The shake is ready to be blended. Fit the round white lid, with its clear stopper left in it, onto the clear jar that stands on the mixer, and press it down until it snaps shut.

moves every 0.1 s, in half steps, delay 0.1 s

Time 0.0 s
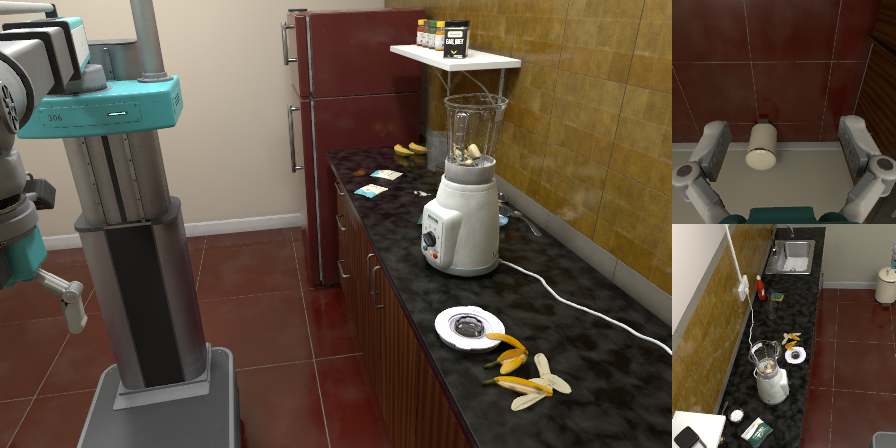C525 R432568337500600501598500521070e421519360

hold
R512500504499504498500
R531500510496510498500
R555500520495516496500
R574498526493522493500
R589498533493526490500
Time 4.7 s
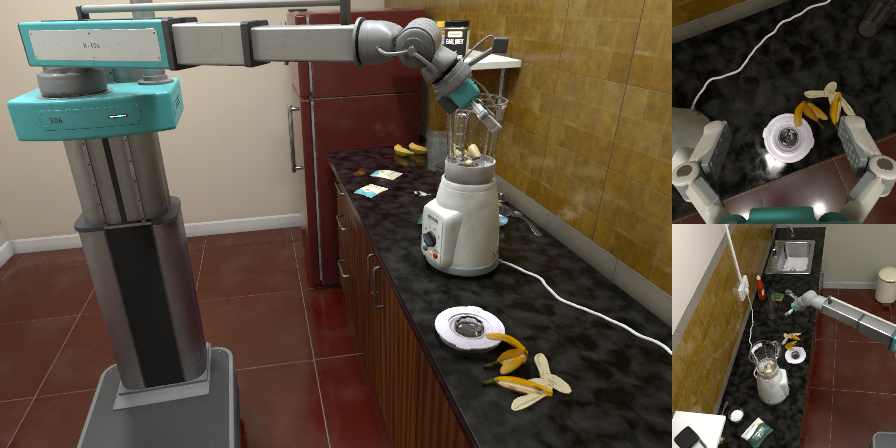C525 R568556461569571489484500401070e511520475

R500534500e500534500
R500540500e500540500
R500544500e500542500
R500550500e503544501
R500556500e504544499
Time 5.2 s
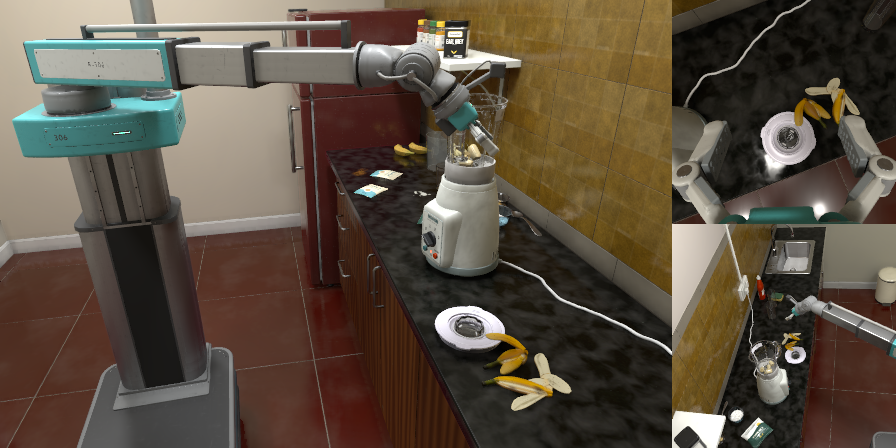C525 R568568461569572489484500401070e512533475

R500556500e504544499
R500552500e502544499
R498550501e500544500
R500550500e500544500
R500550500e500544500
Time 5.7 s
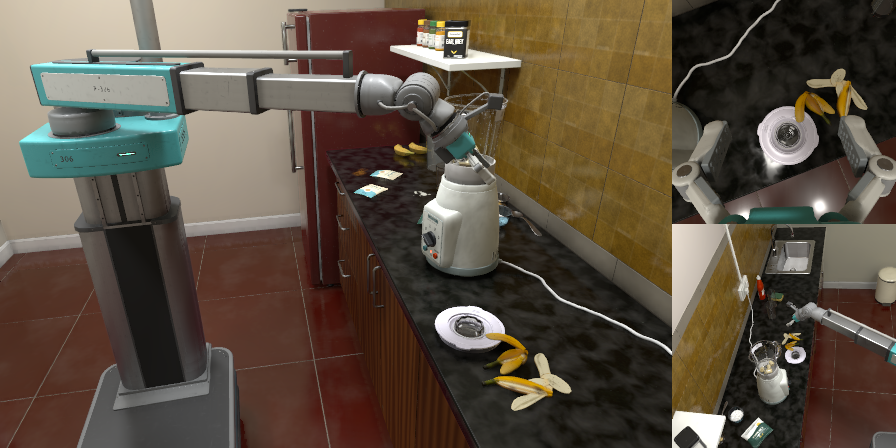C525 R568580461568572489484500401070e512545475

R500554500e502544499
R500554500e502544499
R500552500e502544499
R500552500e500544500
R500550500e500544500
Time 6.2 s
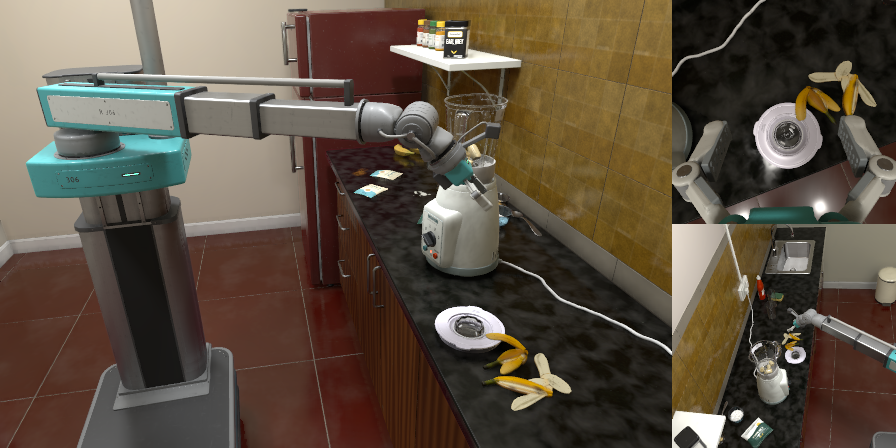C525 R569593461568573489484500401070e512558475

R500550500e500544500
R500552500e500544500
R500552500e500544500
R500552500e500544500
R498550501e500544500
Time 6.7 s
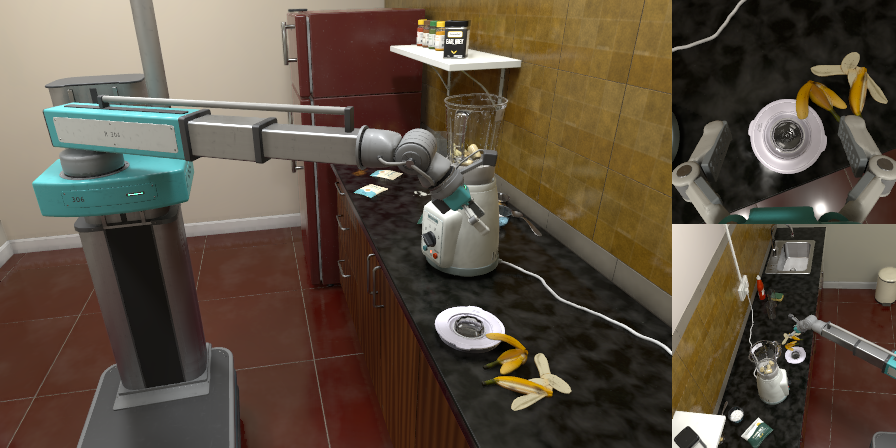C525 R569604461568573489484500401070e512568475

R498550501e500544500
R500552500e500544500
R502552499e502544499
R500552500e502544499
R498550501e500544500
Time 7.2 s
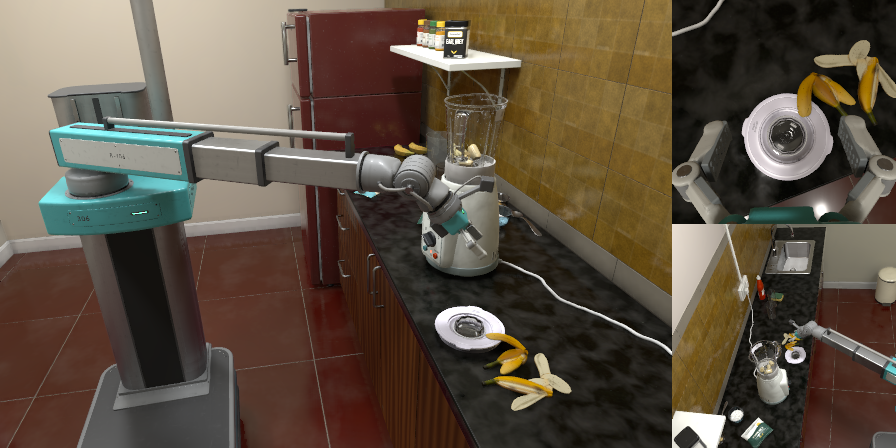C525 R569617461568572489484500401070e512580475

R500552500e500544500
R500552500e502544499
R499552498e502544499
R499552498e500544500
R500552500e502544499
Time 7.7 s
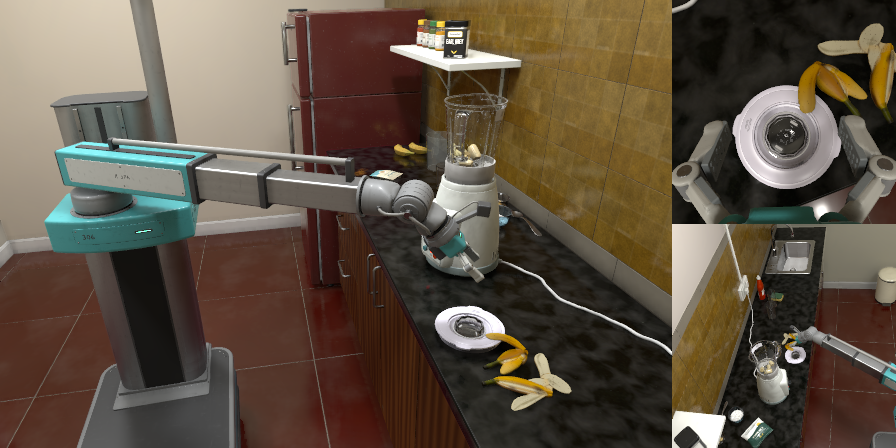C525 R568629461568572489484500401070e512593475

R500550500e501544502
R500550500e500544500
R500552500e500544500
R500552500e503544501
R500550500e500544500
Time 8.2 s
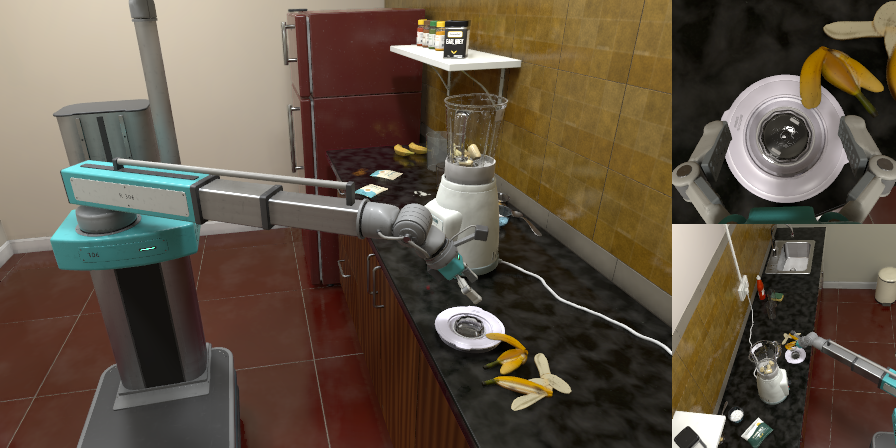C525 R568642461568572489484500401070e512605475

R500546500e498544501
R500538500e496544501
R498530501e496534501
R498522501e498522501
R500512500e500514500
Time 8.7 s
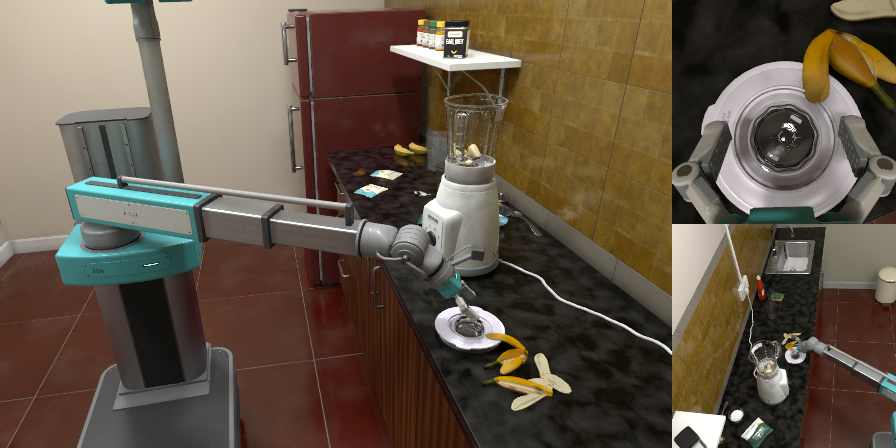C525 R568652461569571489484500401070e511617475

R500506500e500506500
hold
hold
hold
R495500503
R491500504
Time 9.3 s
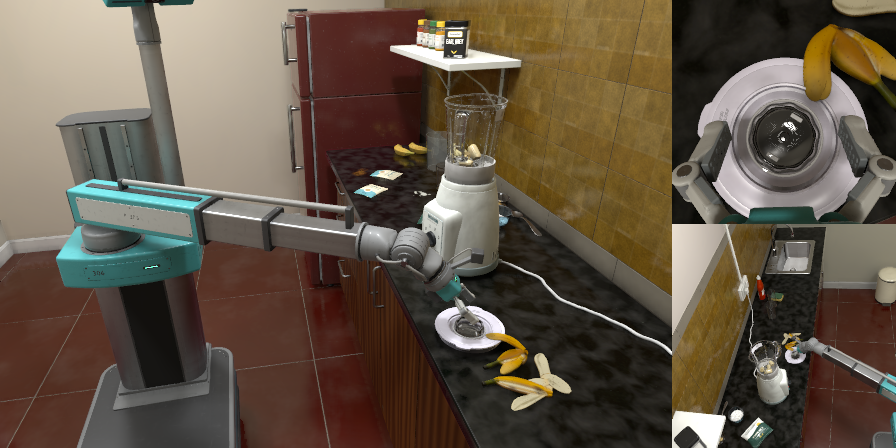C525 R568653461569571489484500401070e511618475

hold
R498500501
hold
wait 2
R500510500e500510500
R500526500e500526500
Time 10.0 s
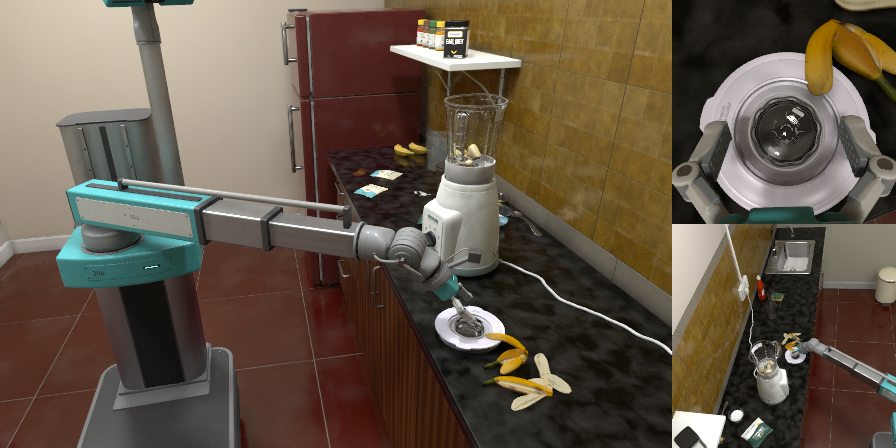C525 R567653462569571489484500401070e510619476

R500540500e500540500
R500540500e500540500
R500528500e500528500
hold
hold
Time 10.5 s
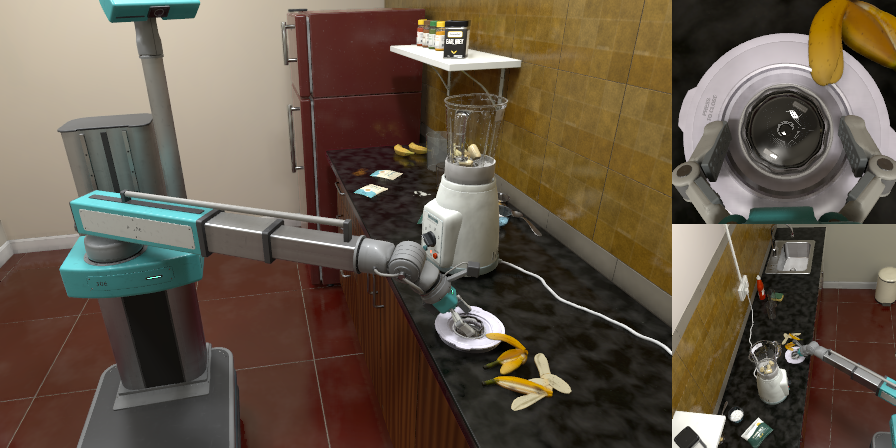C525 R567662462569571489484500401070e510627476

hold
hold
R500500500500500500480
hold
hold
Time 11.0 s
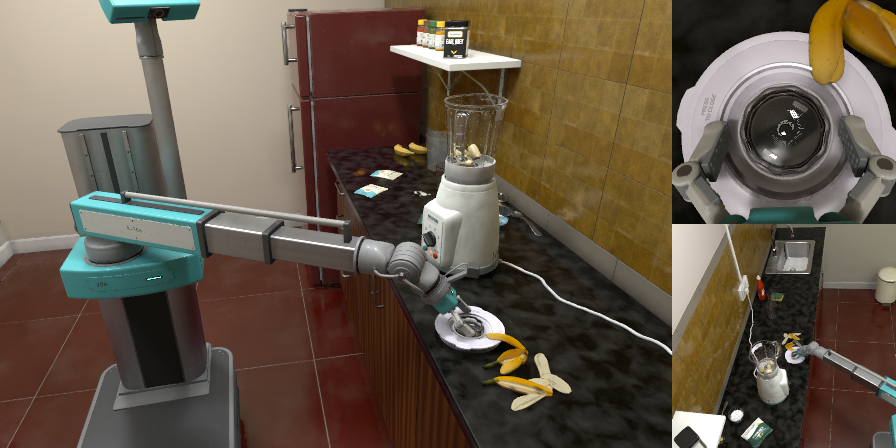C525 R567662462569571489484500401067e510627476

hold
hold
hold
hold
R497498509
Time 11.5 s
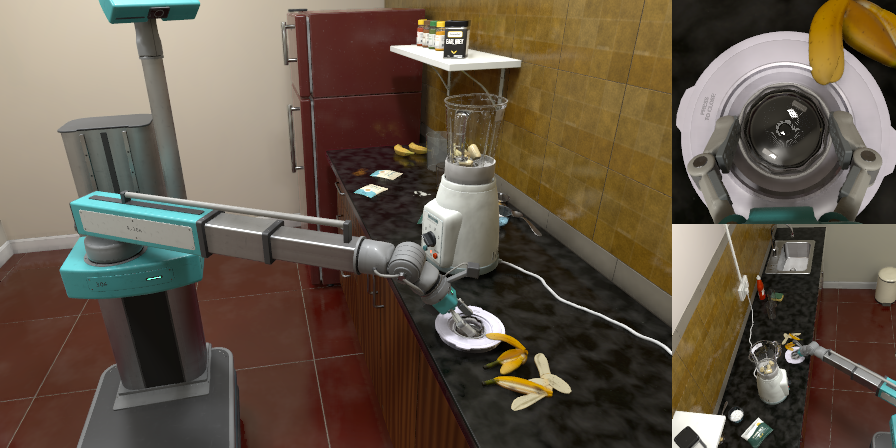C525 R567662462569571489484500401058e510627476

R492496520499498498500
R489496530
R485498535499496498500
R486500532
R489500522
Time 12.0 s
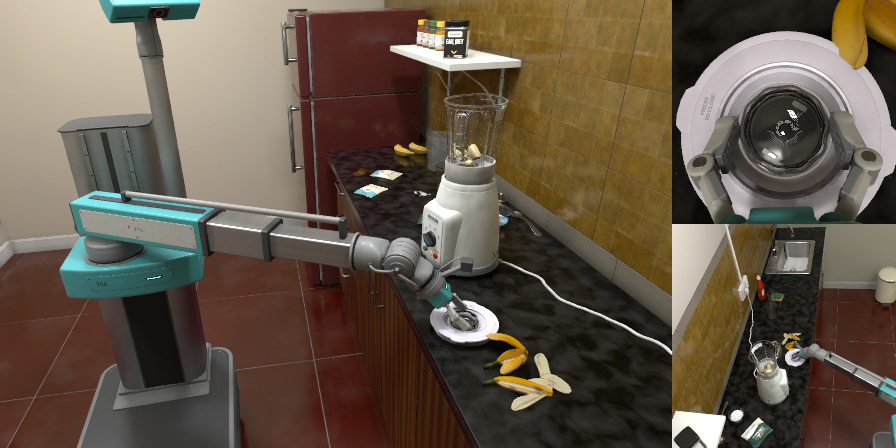C525 R565661468570571490486500401059e507627481

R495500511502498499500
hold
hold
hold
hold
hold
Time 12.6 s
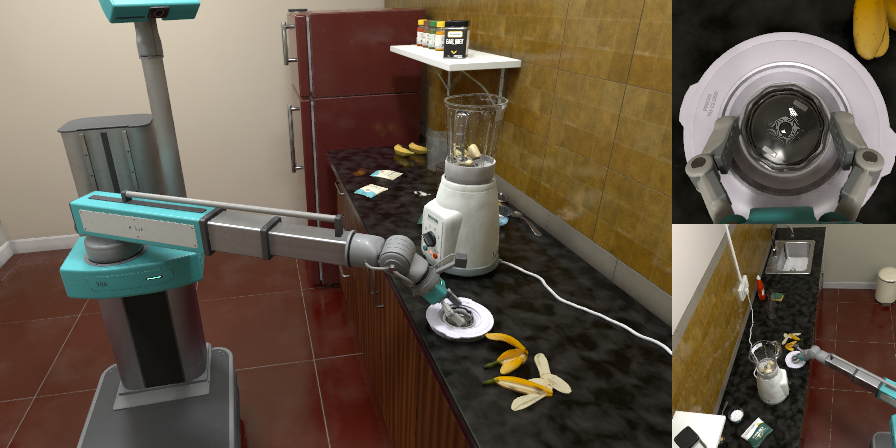C525 R563661471570570491487500401060e506627483

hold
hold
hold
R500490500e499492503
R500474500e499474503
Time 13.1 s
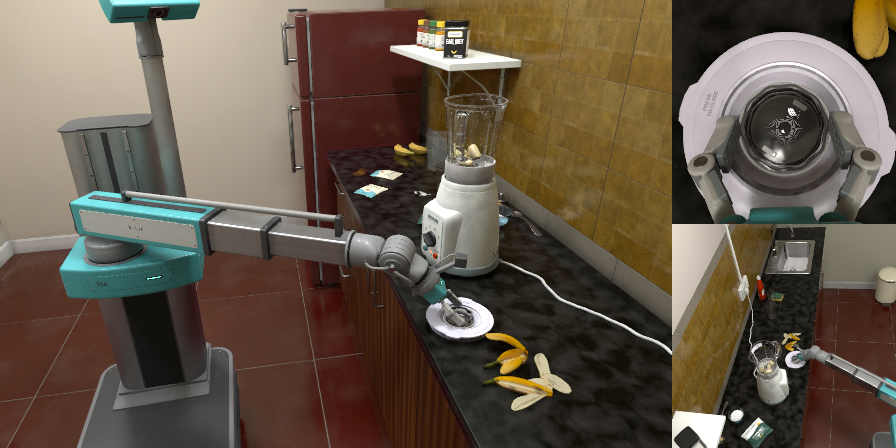C525 R563661471570570491487500401058e505626483

R498456501e499462503
R498448501e497456502
R500450500e498456501
R500460500e501460502
R500478500e501478502
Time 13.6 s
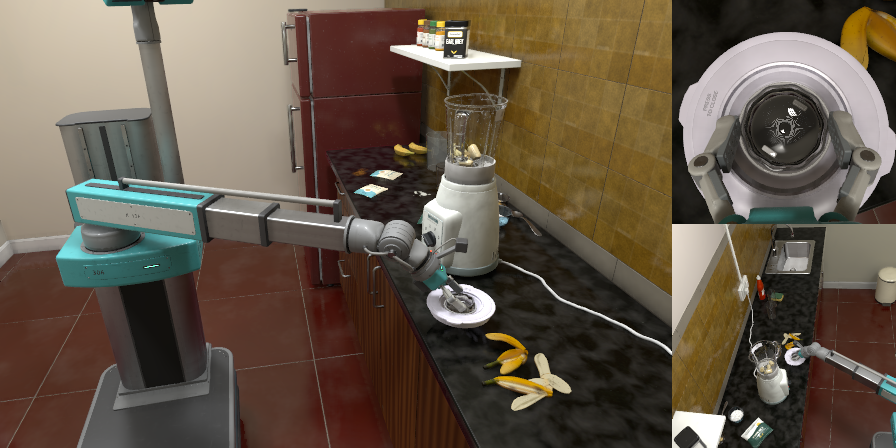C525 R563651471571570491487500401058e505617483

hold
hold
hold
hold
hold
R500496500
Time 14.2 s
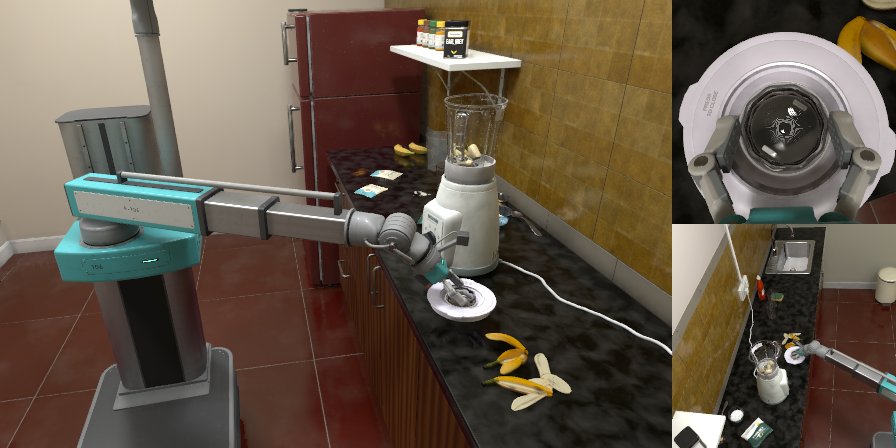C525 R563648471571570491487500401058e505614483

R500488500e500490500
R500482500e498482501
R500474500e498476501
R500468500e498470501
R498462501e498464501
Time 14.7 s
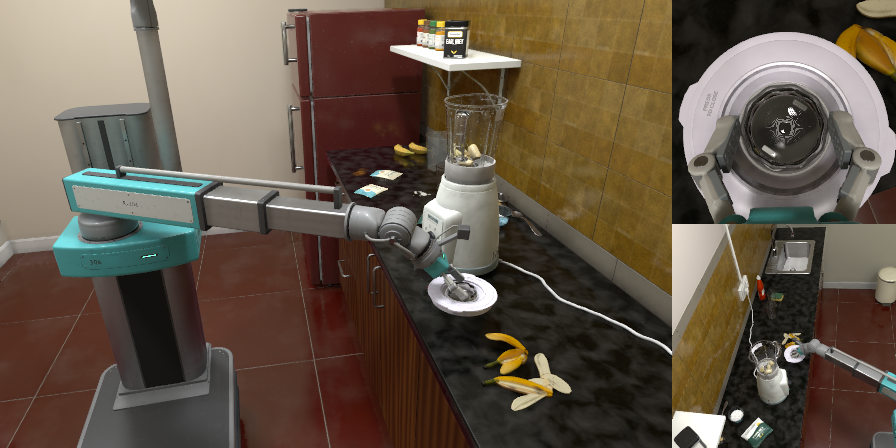C525 R564644471571570491487500401058e506610483

R498458501e498460501
R500452500e497458502
R500446500e496456501
R499442498e494456502
R499444498e496456501
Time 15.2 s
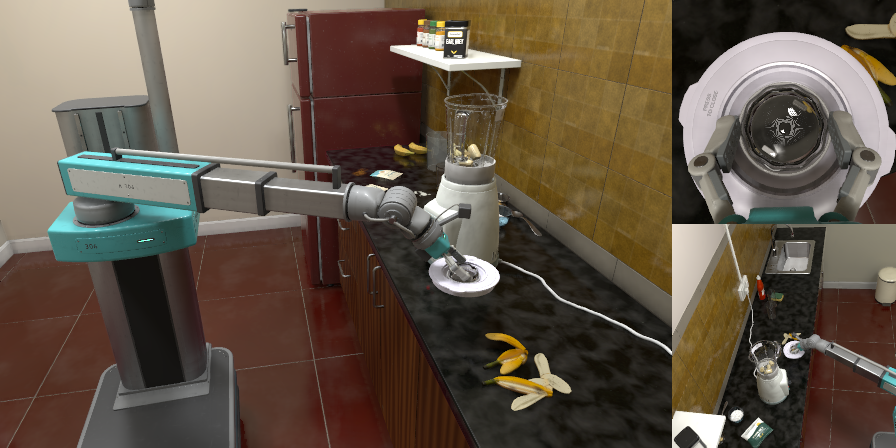C525 R563630471572569491487500401058e505596483

R500446500e498456501
R500446500e499456503
R500448500e499456503
R500448500e498456501
R500448500e499456503
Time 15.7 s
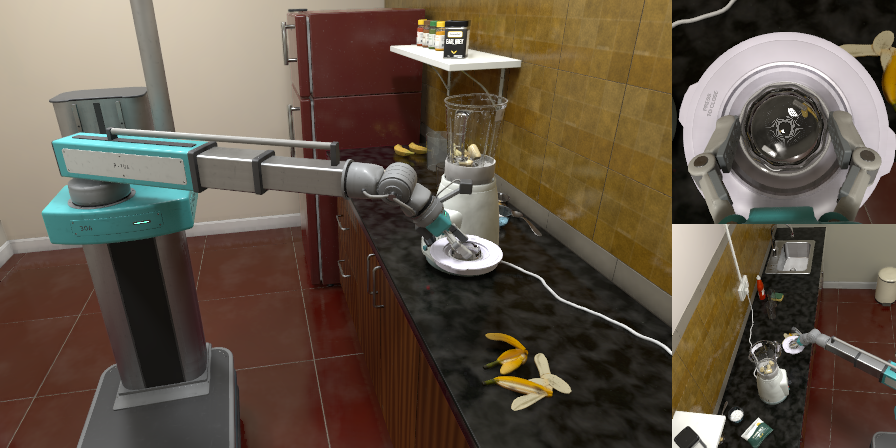C525 R563619471572569491487500401058e505587483

R498448501e498456501
R498448501e498456501
R500448500e498456501
R500446500e498456501
R500446500e498456501
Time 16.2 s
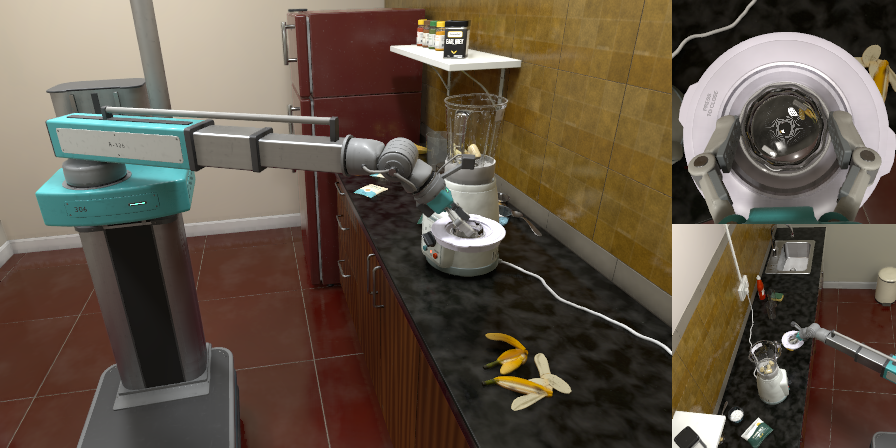C525 R563606471572569491487500401058e505574483

R500446500e498456501
R500448500e500456500
R500448500e498456501
R500448500e498456501
R500446500e498456501
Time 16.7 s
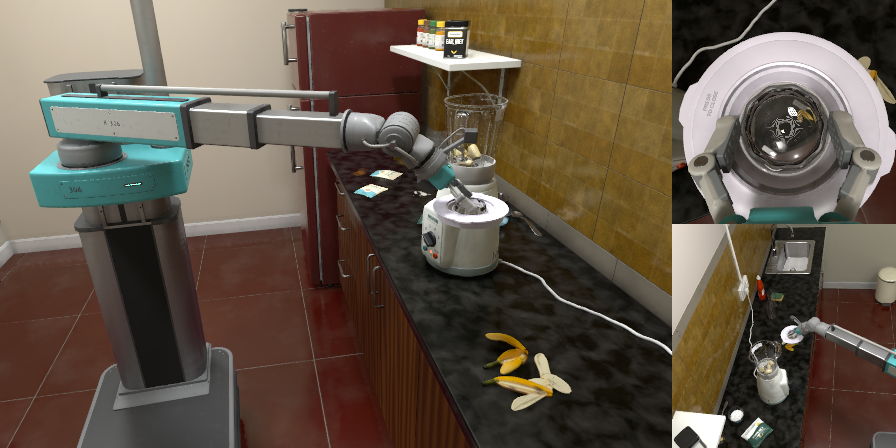C525 R563594471572569491487500401058e505561483

R498446501e497456502
R498446501e498456501
R500446500e498456501
R500448500e500456500
R499450498e500456500
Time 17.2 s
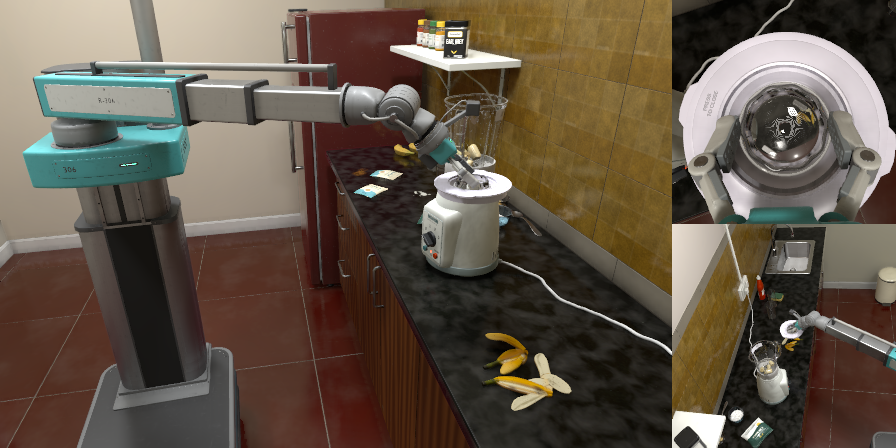C525 R563580471572569491487500401058e505546483

R499448498e498456501
R500446500e498456501
R500446500e498456501
R500448500e498456501
R500446500e498456501
